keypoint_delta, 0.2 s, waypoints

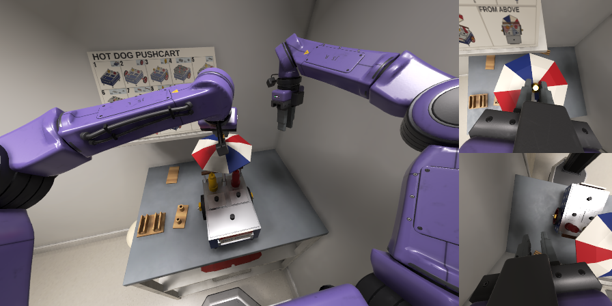R 194 294 455, 12 98 -18, -83 0 -57, 24. L -25 286 405, 3 81 58, 100 -1 -5, 18. Base. Head -12 43. Camera 715, 0 68 73, 100 0 0

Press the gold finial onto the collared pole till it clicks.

R500500500 L501503500482501501519500500 B500500500
